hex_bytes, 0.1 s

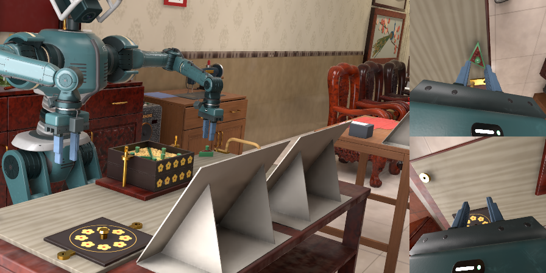R -330 401 1395, 0 100 0, 57 0 82, 40. L 59 475 2140, 0 100 0, -57 0 82, 32. Base. Camera 1406, 2 22 98, 100 -9 0

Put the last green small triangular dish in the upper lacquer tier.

800800800800800800A367FD802845800800800B58800800800
